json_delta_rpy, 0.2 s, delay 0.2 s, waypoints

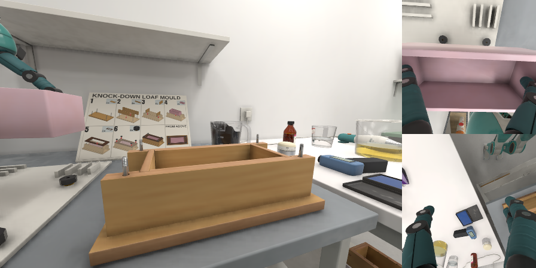R 317 -369 257, 0 -1 -100, 1 100 -1, 126, tips 0 -75 146, 12 74 147, -12 74 147. L 384 395 182, 0 1 -100, 37 -93 0, 126, tips 0 96 129, 12 -100 132, -12 -100 132. Base. Head 7 9. Camera 196 11 174, 98 11 -15, 12 -99 0

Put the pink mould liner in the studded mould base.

{"right": {"position": {"x": -0.4, "y": -0.4, "z": 0.0}, "rotation": {"roll": 0.5, "pitch": 0.2, "yaw": 0.5}}, "left": {"position": {"x": 10.8, "y": -56.4, "z": 1.2}, "rotation": {"roll": -0.5, "pitch": 0.4, "yaw": -0.2}, "thumb": {"thumb_x": 0.0, "thumb_y": 24.7, "thumb_z": -26.4}, "index": {"index_x": 0.0, "index_y": -12.9, "index_z": -19.8}, "middle": {"middle_x": 0.0, "middle_y": -15.9, "middle_z": -21.8}}, "base": {"forward": -0.1, "left": 0.0, "turn_left": 0.0}, "head": {"pan": -0.1, "tilt": 0.0}}
